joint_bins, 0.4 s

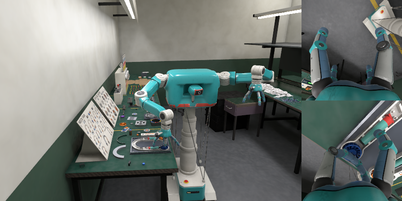R joints 65 46 -65 73 -105 84 39, 547 -288 834, 1 -6 -100, -100 -1 0, 0, tips 0 -4 108, 69 0 122, 0 3 107, -92 0 111. L joints 65 81 -39 114 -78 106 -40, 392 360 1072, 0 0 -100, 0 -100 0, 126, tips 0 73 123, 73 0 123, 0 -73 123, -73 0 123. Torso joints 438. Base. Camera 1736 -408 1516, -95 3 -30, 4 100 -2

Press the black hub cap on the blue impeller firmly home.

128 129 128 130 128 128 130 52 128 104 144 174 128 107 128 158 155 125 128 126 127 129 129 129 129 127 128 255 128 128 128 128 128 128 128 128 128 128 128 128 128 128 128 128
